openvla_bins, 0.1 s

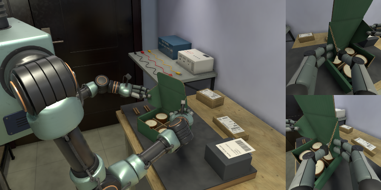R 170 74 1017, 19 -21 96, 98 6 -18, 0, tips 0 -10 146, 12 7 145, -12 6 146. L 26 -2 1171, 97 22 11, -1 47 -88, 0, tips 0 10 146, 12 -7 146, -12 -7 146. Base. Camera 772, -3 -88 -47

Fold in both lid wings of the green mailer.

122 130 130 131 133 130 0 128 128 128 128 128 128 128 128 128 128 133 124 128 125 123 0 128 128 128 128 128 128 128 128 128 128 128 128
